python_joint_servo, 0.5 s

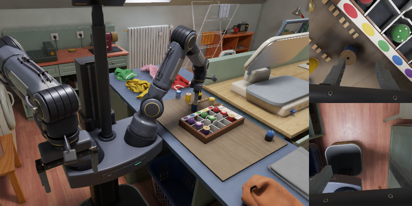R joints 6 1 17 97 -20 86 13, 370 -247 1136, 0 0 -100, 0 -100 0, 110. L joints 56 5 -51 104 12 53 -68, -15 575 964, 0 0 -100, 69 -73 0, 56. Torso joints 515. Base. Camera 813 -304 1598, -71 49 -50, 55 84 4
right.servo_j([0.100, 0.019, 0.288, 1.701, -0.349, 1.496, 0.230])
right.gripper.move(0.110)
left.servo_j([0.969, 0.089, -0.898, 1.823, 0.211, 0.931, -1.195])
left.gripper.move(0.056)
torso.move(0.515)
base.move(0.000, 0.000, 0.000)

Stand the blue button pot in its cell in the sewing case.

left.servo_j([1.400, 0.353, -0.936, 1.586, 0.566, 1.111, -1.496])
